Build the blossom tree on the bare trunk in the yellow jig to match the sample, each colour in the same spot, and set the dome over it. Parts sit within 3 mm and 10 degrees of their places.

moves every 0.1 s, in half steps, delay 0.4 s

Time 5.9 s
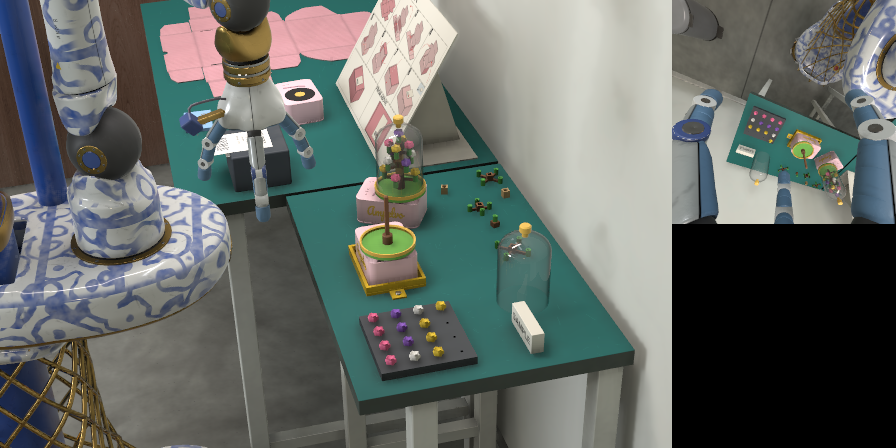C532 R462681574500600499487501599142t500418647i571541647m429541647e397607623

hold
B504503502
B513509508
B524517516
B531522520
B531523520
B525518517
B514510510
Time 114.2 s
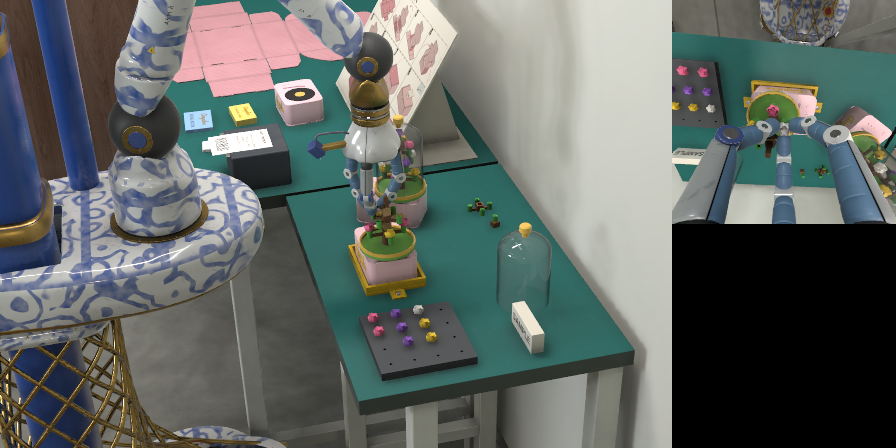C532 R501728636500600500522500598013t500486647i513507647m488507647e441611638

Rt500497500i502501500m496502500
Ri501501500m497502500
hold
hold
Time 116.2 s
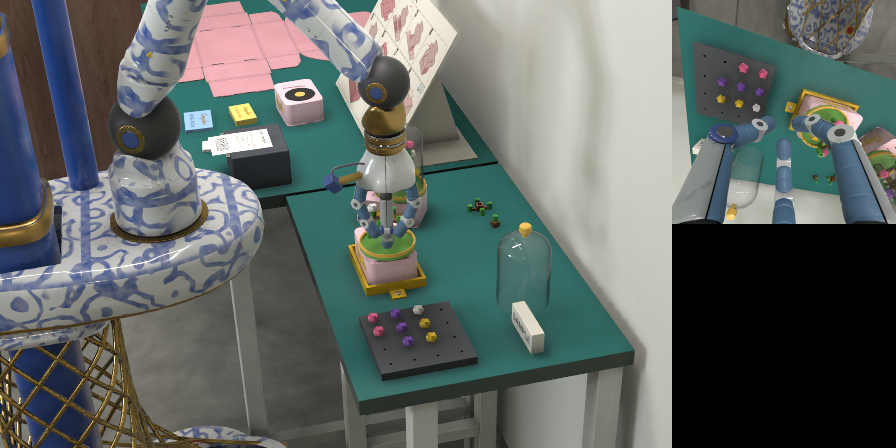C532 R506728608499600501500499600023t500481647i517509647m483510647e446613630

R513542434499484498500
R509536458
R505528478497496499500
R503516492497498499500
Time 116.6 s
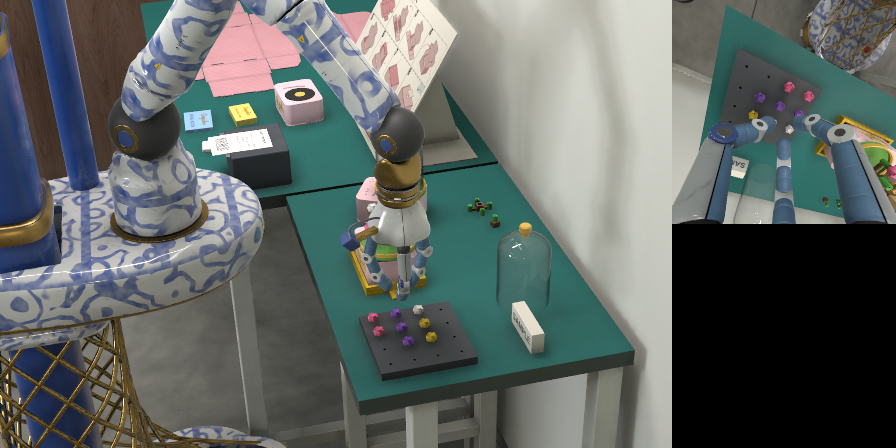C532 R510740587499600501484499599023t500481647i517509647m483510647e457623616

R501506497
hold
hold
hold
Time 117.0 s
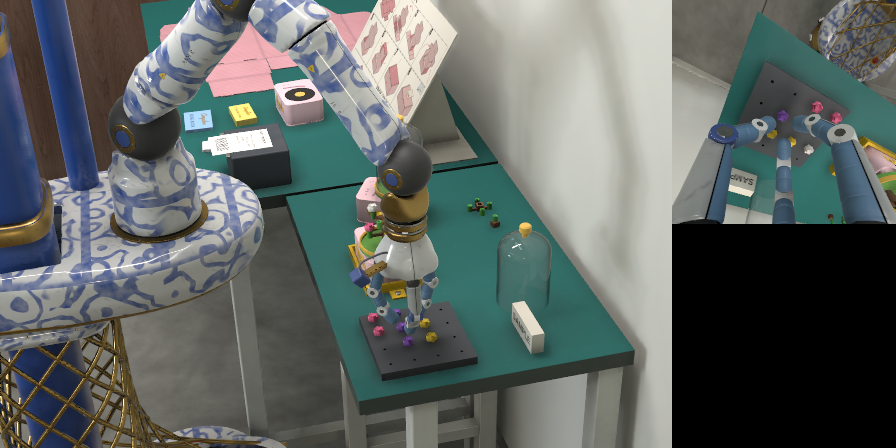C532 R511746581499600500479500598023t500481647i517509647m483510647e460627612

R500514500
R500528500
R501536502
R499532503
R498522501
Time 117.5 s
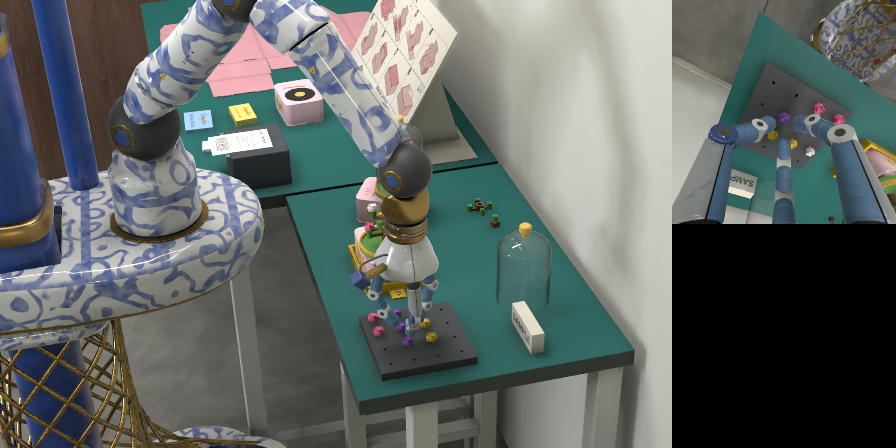C532 R511746581500600500479500598023t500481647i517509647m483510647e461627612

R499512498
hold
hold
Rt500503500i497499500m503498500
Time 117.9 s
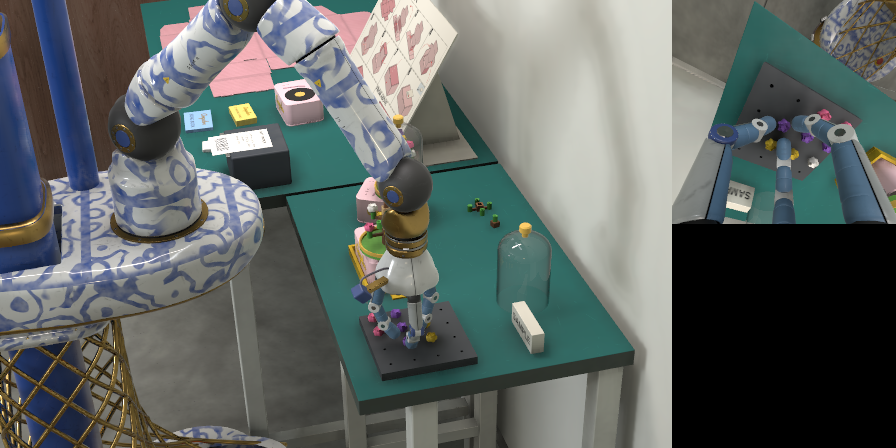C532 R511753581500600500479500598023t500481647i517509647m483510647e464631610

Rt500505500i495498500m505497500
Rt500505500
Rt500505500i495497500m505497500
Rt500505500i495497500m505497500
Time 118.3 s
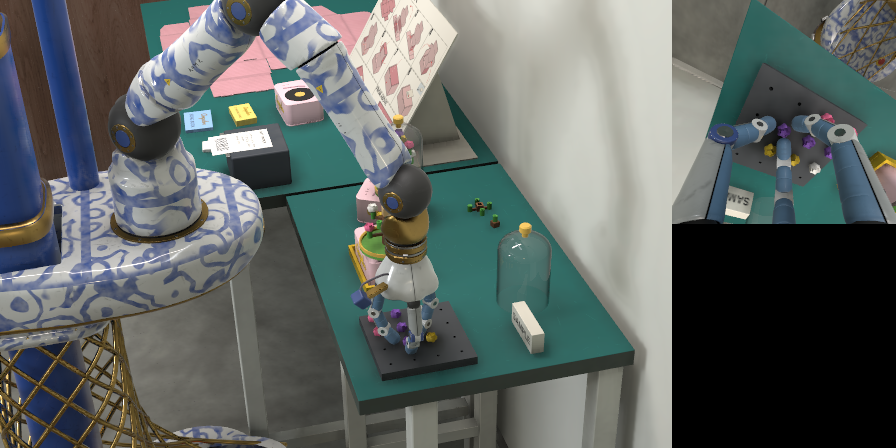C532 R511754581500600500479500598023t500481647i517509647m483510647e464631609

Rt500503499i496497498m504498498
Rt500503498i495497497m505497497
Rm505497496
hold
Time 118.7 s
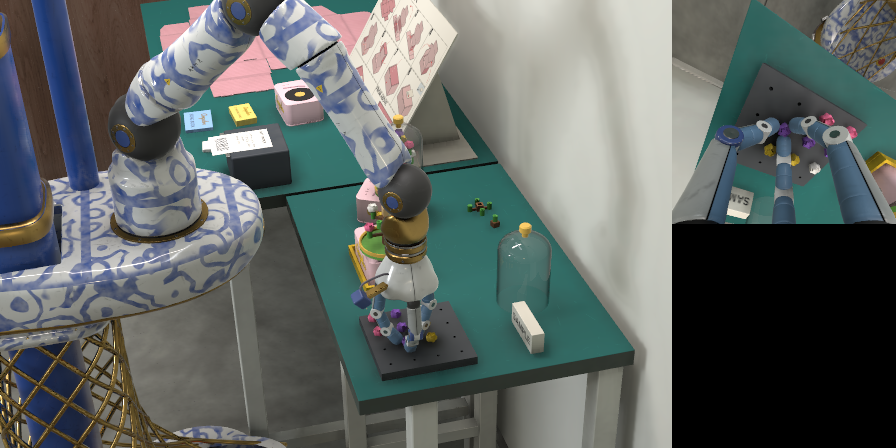C532 R511754581500600500479500598013t500486647i513508647m487507648e464631609

hold
hold
R501482502
R500462509
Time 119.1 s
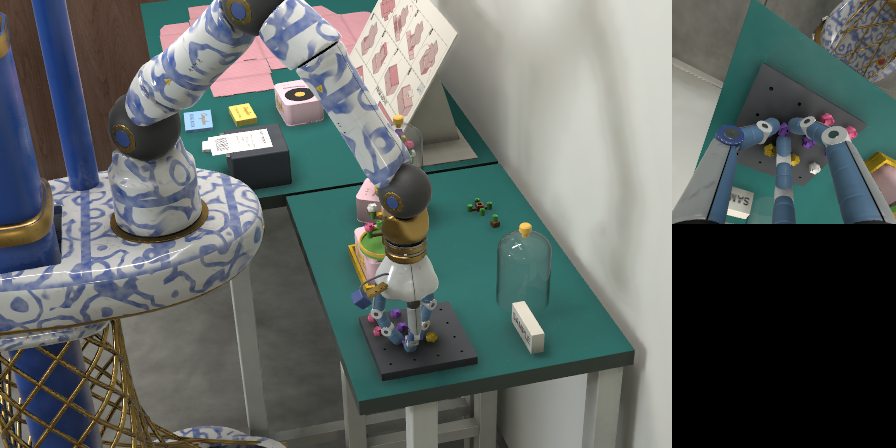C532 R511754581500600500479500598012t500486647i512507647m488507647e464631609

R498452525
R497448546
R497444568
R496440586
